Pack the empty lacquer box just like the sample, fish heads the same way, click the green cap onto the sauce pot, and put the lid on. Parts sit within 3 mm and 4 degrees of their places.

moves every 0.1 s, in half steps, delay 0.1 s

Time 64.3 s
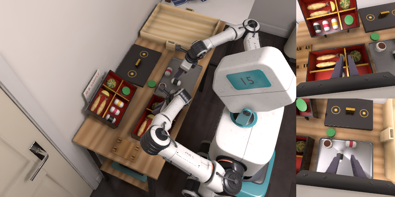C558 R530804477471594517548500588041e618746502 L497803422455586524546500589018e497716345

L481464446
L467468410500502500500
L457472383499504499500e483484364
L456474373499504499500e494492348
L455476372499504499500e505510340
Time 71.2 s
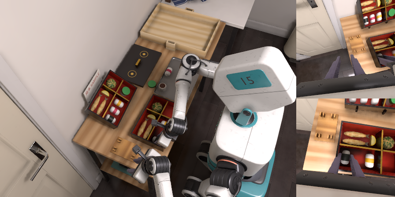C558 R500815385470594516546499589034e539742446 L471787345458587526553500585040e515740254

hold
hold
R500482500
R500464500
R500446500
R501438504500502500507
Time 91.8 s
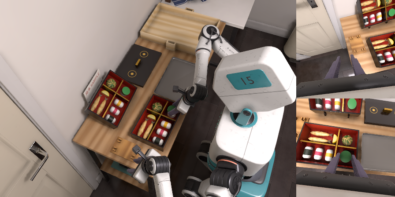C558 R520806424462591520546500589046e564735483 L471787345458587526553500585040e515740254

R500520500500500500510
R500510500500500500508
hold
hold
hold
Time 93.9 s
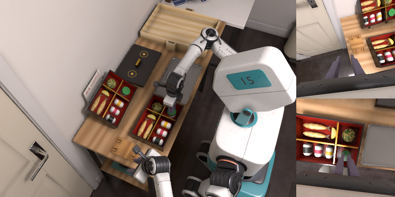C558 R520808424500600500546500589013e564740485 L471787345458587526553500585040e515740254

R500518500
R501522501
R501528501
R501532501
R501532501
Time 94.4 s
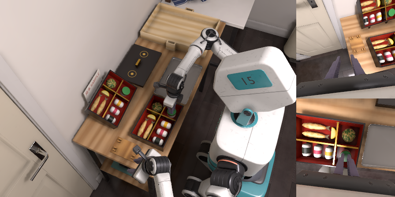C558 R520809424499600500546500589013e564741485 L471787344457587526553500585040e515740254

R501532501
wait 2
R501516501500500500500e503500503
R501500501e504490502
R500480500
R500462503500500503540
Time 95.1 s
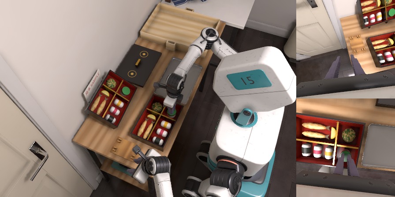C558 R520809424499600500546500589013e564740485 L471788345458587526553500585040e515740254

R493466515501500504540
R481482535503500506540
R462492570505498509540
R447494601508498514540
R439496616509500519536
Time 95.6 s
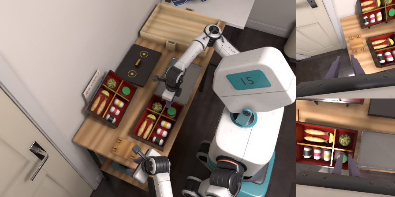C558 R515802432495600502545501589030e568737487 L471787345458587526553500585040e515740254

R438496620511500520500
R436498622511498520500
R436500622511498520500e529506516
R436502622511500520500
R436500622511500520500
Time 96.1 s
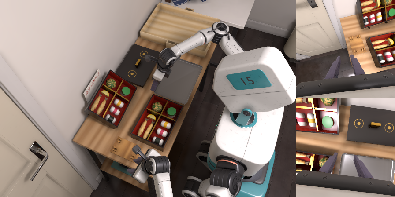C558 R498802464478597510544501590066e579740494 L471787345458587526553500585040e515740254

R438504620509500519500
R436504619511500520500
R437506616511498520500
R441506609509498519500
R456508581508500514500
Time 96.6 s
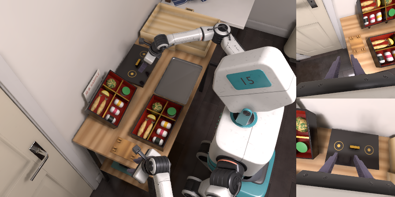C558 R481803497462591518543500590066e581744496 L471787345458587526553500585040e515740254

R472508549507500510500
R485504519
hold
hold
R499500499
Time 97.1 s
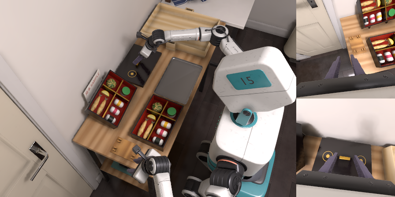C558 R474804510455587522543500590066e580747495 L471787345458587526553500585040e515740254

R499502501
R497516500
R499530499499500501500
R499536499
R500534500e500506500
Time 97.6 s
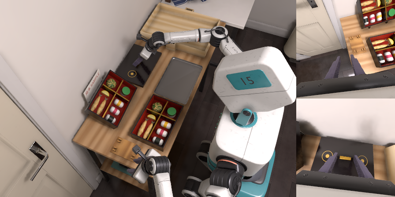C558 R474808510454586521543500590066e580749495 L471787345458587526553500585040e515740254

R501526499
R499514499500500500460
R500508500500500500460
R500502500500500500460
hold
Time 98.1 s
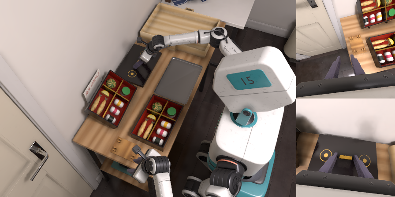C558 R474813509454586521543500590066e579750495 L471787345458587526553500585040e515740254

R500500500500500500460
R500500500500500500490
R500498500500500500490
R500486500500500500490
R501472499
R514464497
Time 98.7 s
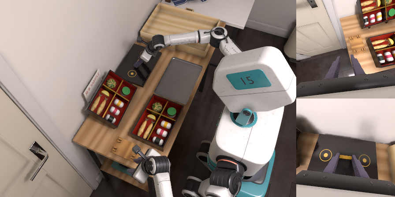C558 R474812509455587521543500590049e580750495 L471787345458587526553500585040e515740254

R534468495
R560470490
R584472481
R593476472
R588478468
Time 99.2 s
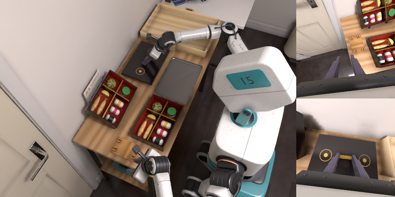C558 R489804506454586522543500590049e592747500 L471787345458587526553500585040e515740254

R580480462499502499500
R573480455
R562482449
R555484445e535488499
R547486439
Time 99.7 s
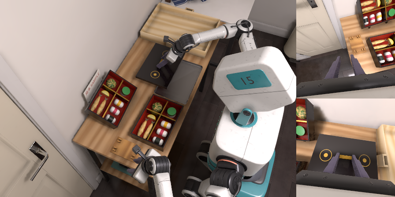C558 R509799495454586522544500590049e610746502 L471787345458587526553500585040e515740254

R540486434
R531488429
R523490423
R513492415500502500500
R505494412
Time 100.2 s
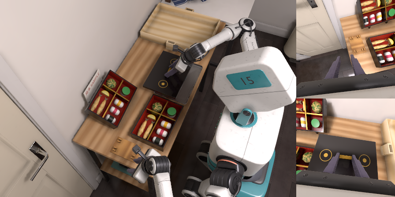C558 R518796476455586522545500590049e612744502 L471787345458587526553500585040e515740254

R496494407
R488496401e408476482
R480498395e392474471
R473498390e382476458
R466500389499500499500e378476442
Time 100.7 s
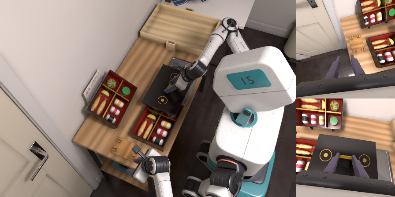C558 R516795449455586523545500589049e590738498 L471787345458587526553500585040e515740254

R463502392e387480434
R469502416e416488442
R480504447
R491510476
R497514494
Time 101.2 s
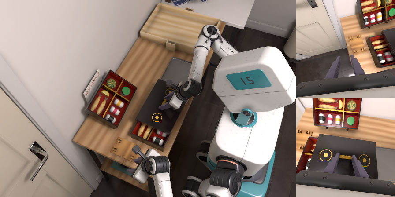C558 R508796427456587523546500589049e564734483 L471787345458587526553500585040e515740254

R500510500
hold
hold
hold
R484498471497500500500
R469500444
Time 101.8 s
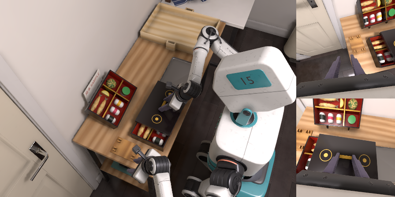C558 R508798427455587523545500589049e563735482 L471787345458587526553500585040e515740254

R463502436497500497500
R467502445496500498500
R481506466
R492510483
R499508490
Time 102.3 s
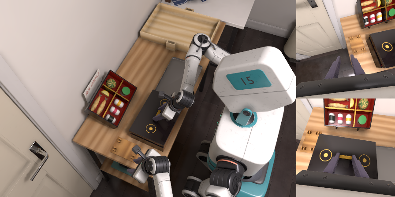C558 R500799413457588520546502589049e552736471 L471787345458587526553500585040e515740254

R502504490
R503504494501500501500
R501508499506500503500
R500512500
R500512500504500502500
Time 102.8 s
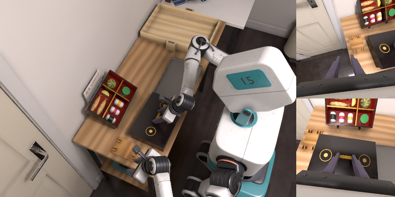C558 R500802411456587522546501589049e550737469 L471787345458587526553500585040e515740254

R500506500501500501500
hold
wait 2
R500500500500500500512
hold
hold
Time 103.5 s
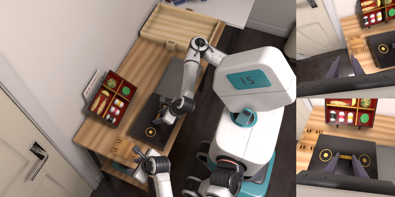C558 R500803411455586523546500589049e550738468 L471787345458587526553500585040e515740254

hold
hold
hold
R500490500
R500470500
R503434492e506456492
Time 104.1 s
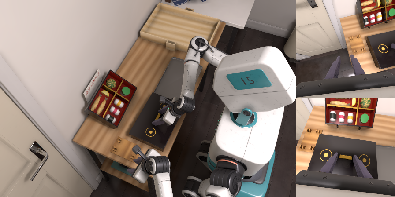C558 R500803411455586523546500589061e550738468 L471787345458587526553500585040e515740254

R509396475
R539392463e506428472
R586422462e518420475
R590458475501500499500e517440483
R548486490e509474492
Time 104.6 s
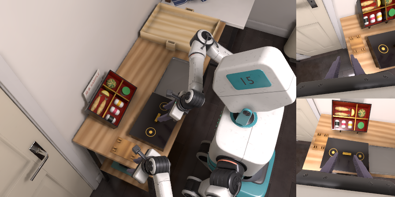C558 R510780405455586523546500589061e552721464 L471787345458587526553500585040e515740254

hold
hold
hold
hold
hold
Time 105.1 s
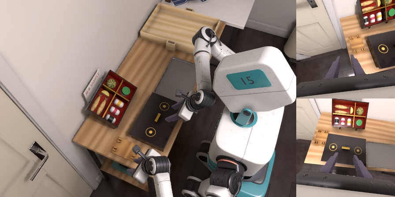C558 R516778404455586523546500589061e554717463 L471787345458587526553500585040e515740254

R500500500
hold
hold
hold
hold
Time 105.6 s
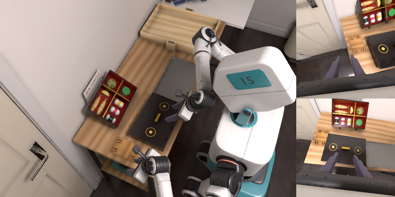C558 R516778404455586523546500589061e554718463 L471787345458587526553500585040e515740254

done
